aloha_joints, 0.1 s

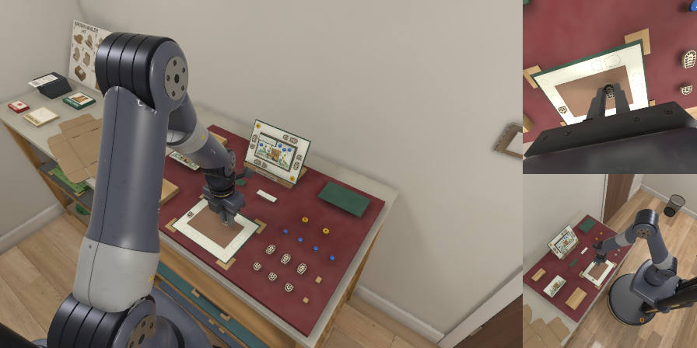R joints -18 45 101 -1 34 19, 441 123 62, 1 -1 -100, 0 -100 1, 18. Torso joints 545. Base. Camera 61 -285 764, 58 43 -69, 59 -81 -1
[-0.315, 0.778, 1.767, -0.014, 0.587, 0.328, 0.16, 0.545, 0.000, 0.000, 0.000]

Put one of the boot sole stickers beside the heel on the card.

[-0.456, 0.812, 1.684, -0.003, 0.638, 0.460, 0.12, 0.545, 0.000, 0.000, 0.000]
